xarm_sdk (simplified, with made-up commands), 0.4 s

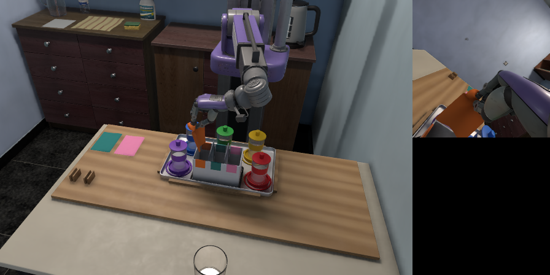R 669 -16 1063, 3 -44 -90, 7 -90 44, 0, tips 19 40 120, 23 54 121, 7 47 123, -8 28 64, -17 31 56. Base. Camera 1499 256 1662, -77 -22 -60, -29 96 2
arm.set_servo_cartesian([669.0, -15.6, 1062.8, 154.1, 0.2, 4.6])
arm.set_gripper_position(0)
arm.move_thumb(18.8, 39.9, 120.4)
arm.move_index(23.4, 54.0, 120.9)
arm.move_middle(7.4, 47.1, 123.0)
arm.move_ring(-8.0, 28.5, 64.3)
arm.move_little(-17.1, 31.4, 56.3)
base.move(0.0, 0.0, 0.0)

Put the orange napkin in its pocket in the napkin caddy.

arm.set_servo_cartesian([659.9, -14.8, 1055.5, 154.1, 0.2, 4.6])
arm.move_thumb(17.4, 53.7, 114.4)
arm.move_index(22.0, 48.0, 118.9)
arm.move_middle(4.5, 38.5, 118.2)
arm.move_ring(-8.2, 28.6, 62.8)
arm.move_little(-16.6, 31.4, 57.1)
base.move(-0.1, 0.0, 0.0)
